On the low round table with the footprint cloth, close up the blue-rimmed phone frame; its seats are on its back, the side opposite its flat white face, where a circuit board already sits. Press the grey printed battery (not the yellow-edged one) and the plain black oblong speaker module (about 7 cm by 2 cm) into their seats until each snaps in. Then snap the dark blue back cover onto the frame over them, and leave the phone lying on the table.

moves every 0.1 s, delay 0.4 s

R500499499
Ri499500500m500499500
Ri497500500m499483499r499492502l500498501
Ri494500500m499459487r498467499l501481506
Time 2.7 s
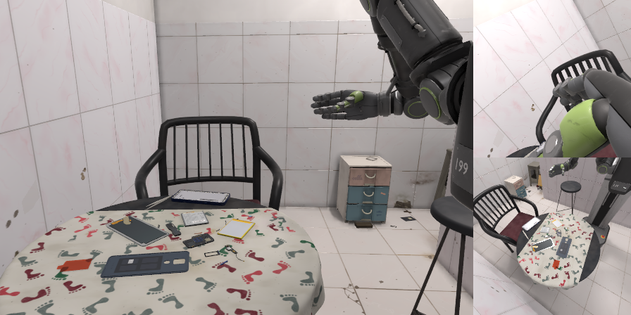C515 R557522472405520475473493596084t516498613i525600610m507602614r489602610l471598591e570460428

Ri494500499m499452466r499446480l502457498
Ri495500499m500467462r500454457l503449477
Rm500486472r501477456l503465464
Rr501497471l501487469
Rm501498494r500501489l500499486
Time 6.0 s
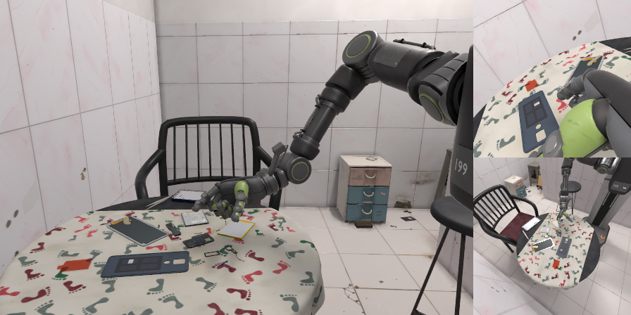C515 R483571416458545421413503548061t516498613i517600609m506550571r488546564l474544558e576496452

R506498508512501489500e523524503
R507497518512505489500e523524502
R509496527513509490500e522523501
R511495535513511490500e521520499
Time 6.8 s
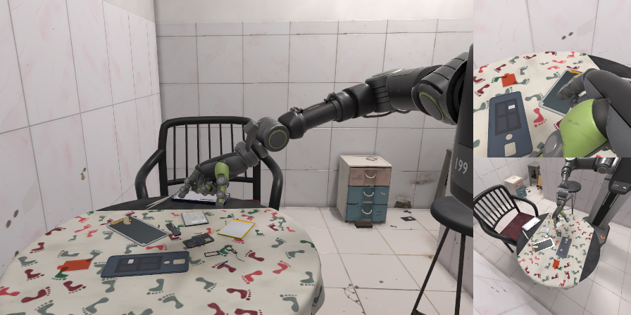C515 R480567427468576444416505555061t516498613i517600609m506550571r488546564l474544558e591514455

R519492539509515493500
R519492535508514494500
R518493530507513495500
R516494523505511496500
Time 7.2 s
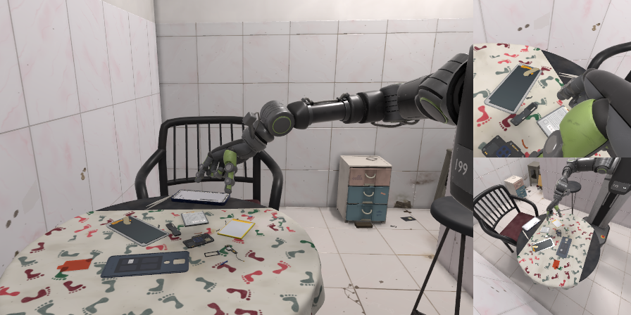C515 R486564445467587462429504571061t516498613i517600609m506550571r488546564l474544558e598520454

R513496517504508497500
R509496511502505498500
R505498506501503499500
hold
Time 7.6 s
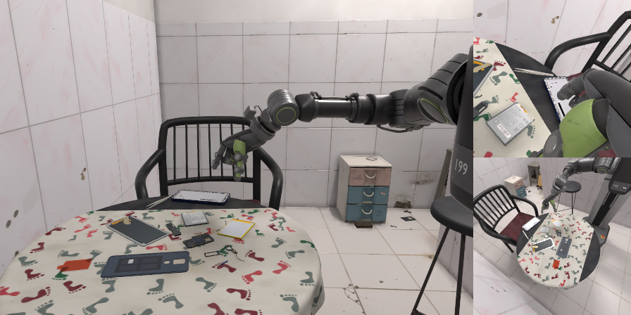C515 R493561458467592477444501583061t516498613i517600609m506550571r488546564l474544558e602523452

hold
hold
hold
hold
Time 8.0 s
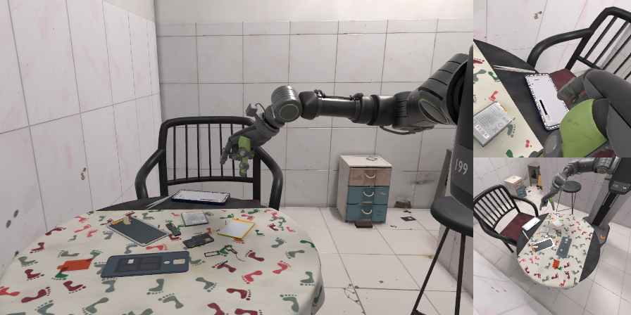C515 R496560462468593480448500585061t516498613i517600609m506550571r488546564l474544558e604524452

R500499498
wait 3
R497507508500508499500
R494515517500517498500
R491521522499523497500
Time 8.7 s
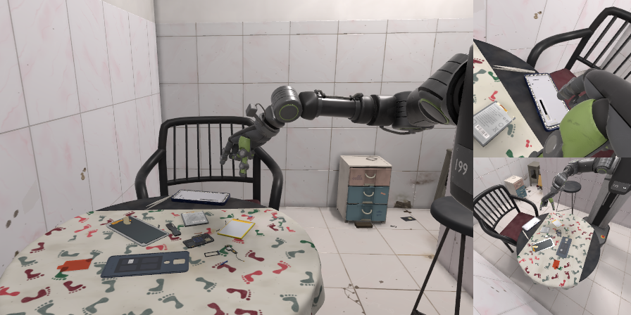C515 R496560461468593480448500585061t516498613i517600609m506550571r488546564l474544558e604524452

R491521523499523498500
R492521523499523498500
R493520524500523498500
R493520524500523497500
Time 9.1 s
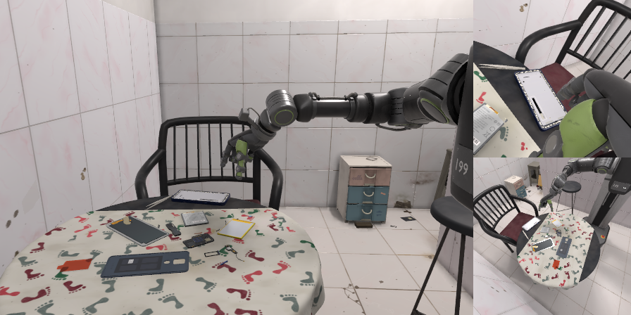C515 R494565467467593485464502593061t516498613i517600609m506550571r488546564l474544558e598519454

R493520524500523497500
R492520523499523498500
R492518521499522498500
R494511513500514499500
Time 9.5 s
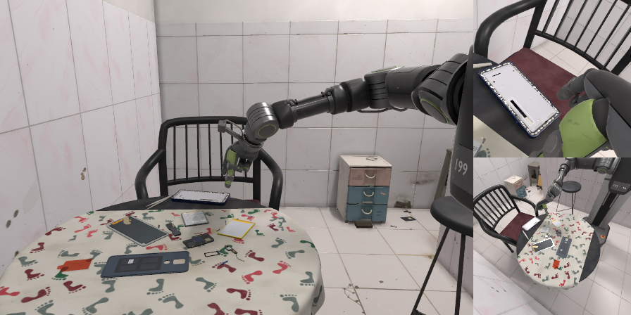C515 R491574477467594495494503600061t516498613i517600609m506550571r488546564l474544558e583506455

hold
hold
R501498499500500500500
hold
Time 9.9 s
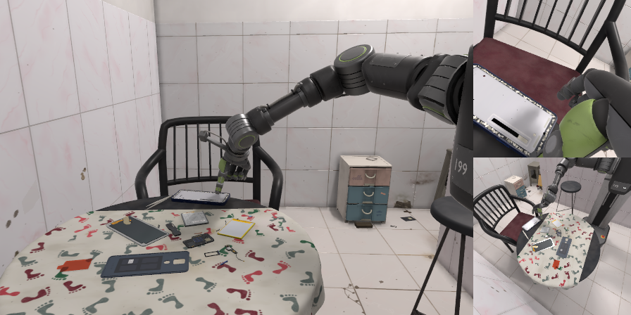C515 R488581485469595502521504598061t516498613i517600609m506550571r488546564l474544558e566500450

hold
hold
hold
hold
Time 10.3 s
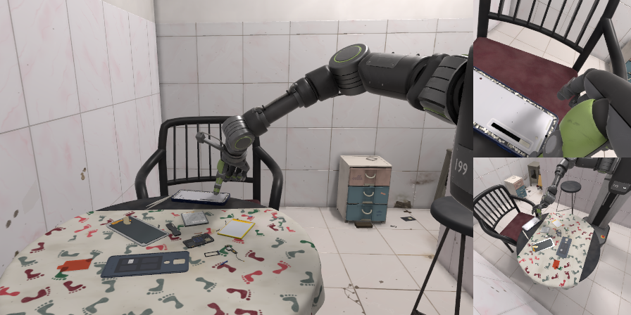C515 R488581485469595503522504597061t516498613i517600609m506550571r488546564l474544558e566500450

R502499500
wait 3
R500509501
R501519502
R501523502
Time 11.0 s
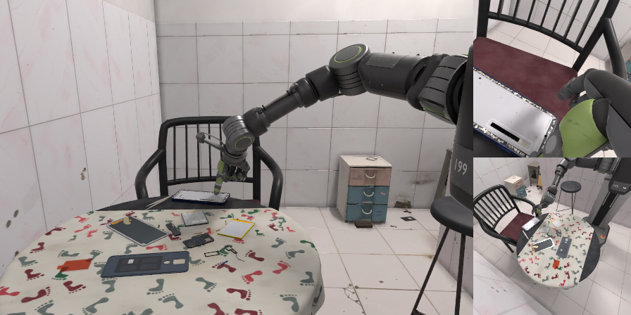C515 R488581485469595503522504597061t516498613i517600609m506550571r488546564l474544558e566500450

R500519501
R500514500
R501510500
R501506499
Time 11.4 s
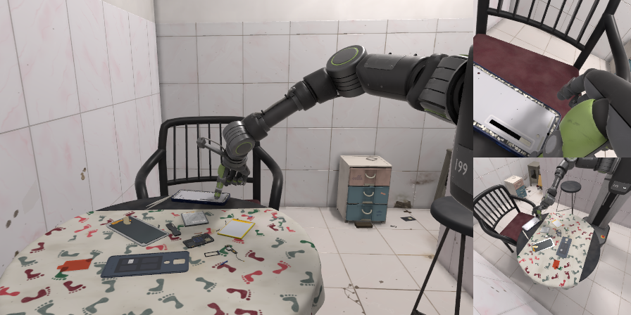C515 R488587486469595503522504597061t516498613i517600609m506550571r488546564l474544558e563502449

hold
hold
hold
R500499499
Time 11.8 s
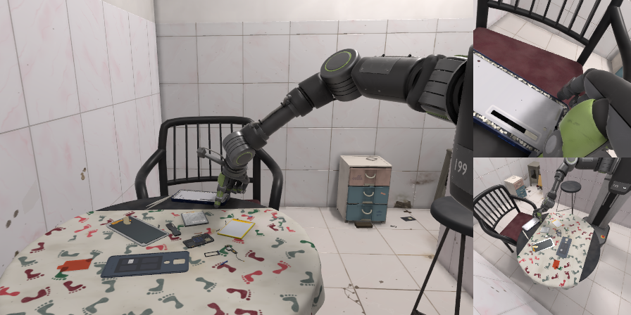C515 R488591486469595503522504597061t516498613i517600609m506550571r488546564l474544558e561503448

Rt500503500i500498501
R500499500t500505500i500496502
hold
Rt500506500
Rt499506500i499497501
Rt499507500i499496501
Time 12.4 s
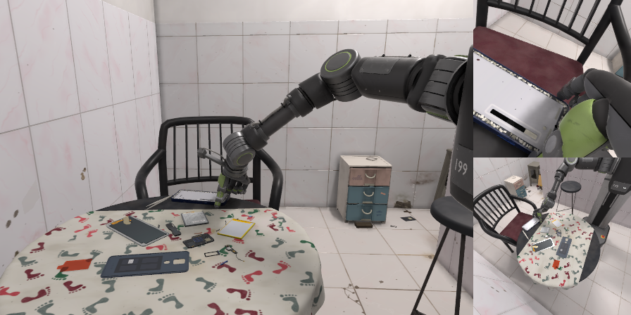C515 R488591486469595502522505597060t517498613i517599609m506550571r488546564l474544558e561503448

Rt499507500i499496501
Rt499504500i500499500
Rt500508501i501496501m500500499r500500499
Rt500513501i501492502m500500497r500500497l501500498
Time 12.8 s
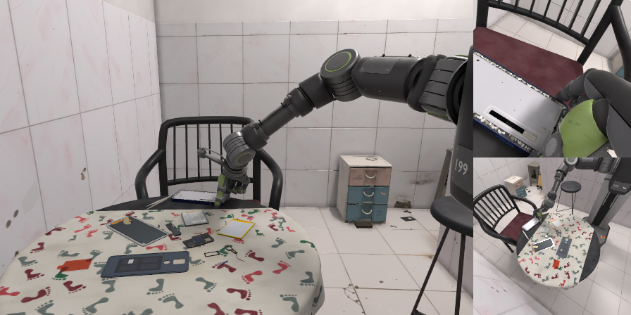C515 R488591486469595502522505597055t517502613i517596610m506550571r488546564l474544558e561503448

Rt500514501
Rt500516501i500491502m500500497
Rm500500497r500500498l501500498
Rr500500498
hold
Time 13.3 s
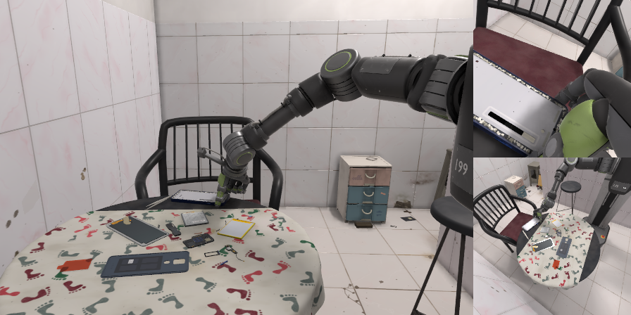C515 R488591486469595503522505597053t516503613i517593611m506550568r488546561l474544556e561503448

Rt501515500m500500498r500500498l500500498
hold
hold
Rm500500498r500500498l500500498
hold
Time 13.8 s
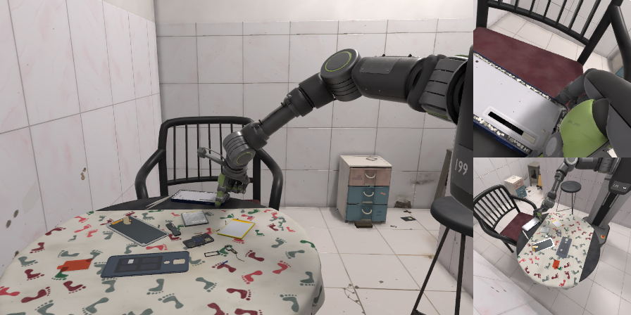C515 R488591486469595502522505597052t516503613i517593611m506550564r488546558l475544553e561503448

hold
R497487501499501491500m500501498r500501499l500501499
R494473503496501481500
R488464502494500476500
R490465501494499475500
R500468497494496475500
R511470494494493476500
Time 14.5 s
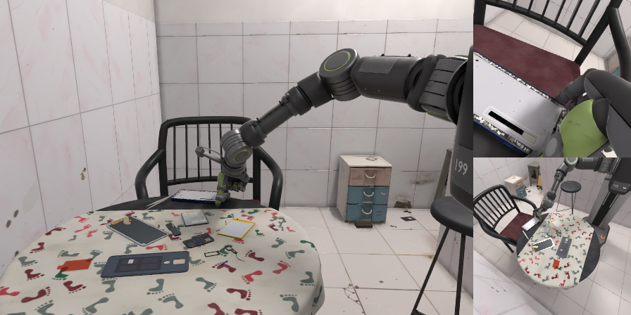C515 R487587487480598501523504597052t516503613i517593611m506551561r488547556l475544551e558502446

R517473494496490477500r500501499l500501500
R517476495497488478500
R514478495498486479500
R512480495499485479500
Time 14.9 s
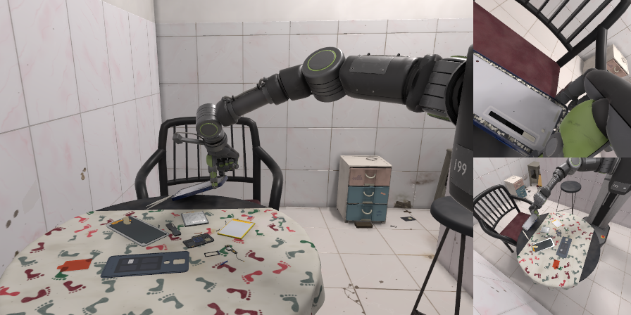C515 R487575487513599493520505598053t516504613i517593611m506551561r488547556l475545551e548502438

R509478496500485479500
R507476496501486479500e492499493
R504471496502486479500
R502470494503485480500
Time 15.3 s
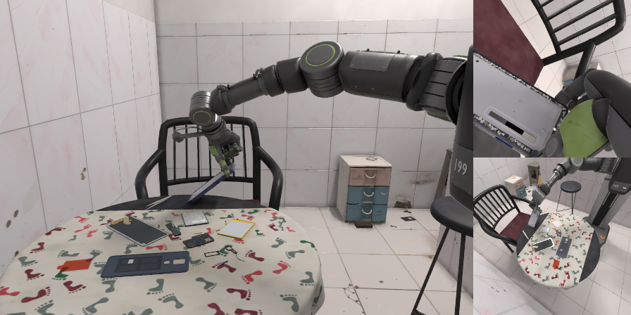C515 R494566485542591495504504600053t516504613i517593611m506551561r488548555l474546551e546499436

R498475480505483484500
R495483463506482488500
R492491448506480493500e504476496
R490496440506480496500e503480494
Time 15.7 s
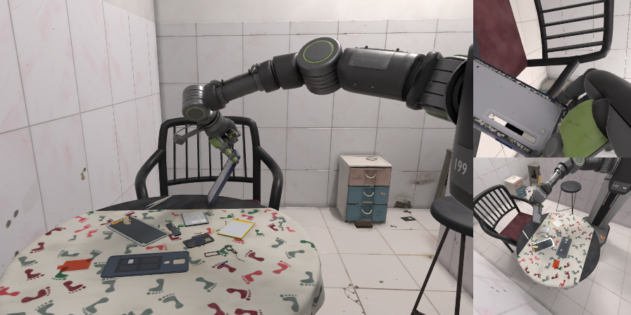C515 R496556484565576508485503599053t516504613i517593611m506551561r488548555l474546551e544497433

R489498436505479497500e499483490
R490499436505479496500e494486484
R490499436505479496500t502515500e491488480
R490499435506479497500e489490477
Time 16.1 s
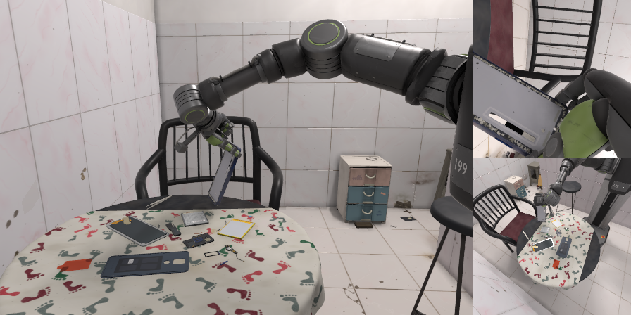C515 R493551467568566531460498591053t516504613i517593611m506551561r488548555l474546551e545488431

R490498436506479497500e488492474
R490499436505479497500e487495472
R490499437505479496500e487493465
R490499437506479497500e488491459
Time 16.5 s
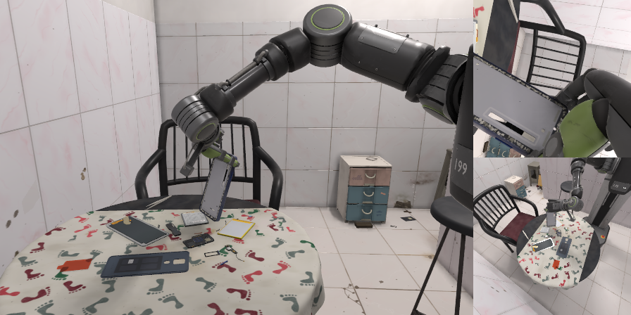C515 R489551443559559555435494576052t517504613i517594611m506551561r488548555l474546551e542483424

R490498437506479497500
R491499437505479497500
R491499438505479496500e493502465
R491499437506479496500e495504465
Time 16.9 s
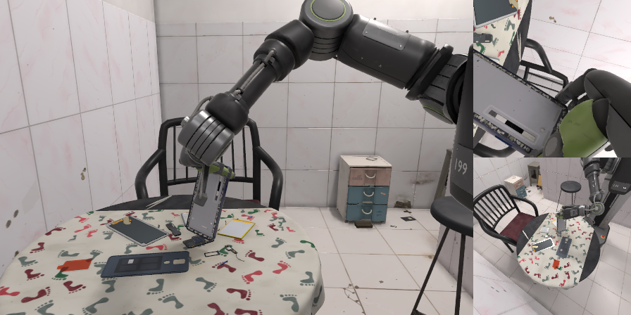C515 R485550419542552575416492553052t517504613i517594611m506551561r488548555l474546551e537480410

R491498438506479497500e496505465
R491498438506478497500e499504466
R491499438505478497500e500505467
R491499439505479497500e501508469
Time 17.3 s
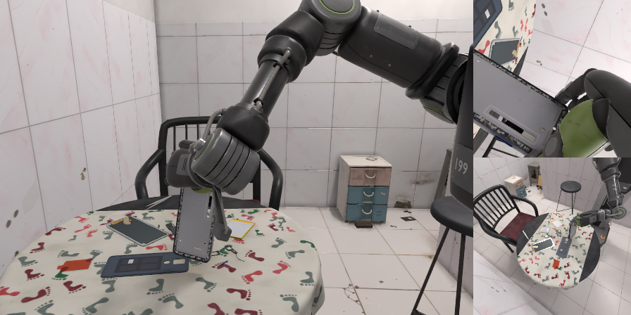C515 R480550395521544587404493527052t517504613i517594611m506551561r488548555l474546551e535480395

R491498439506478497500e501510472
R491499441506479497500e502510474
R493503455504484498500e501510479
R496508470502489499500e499512488
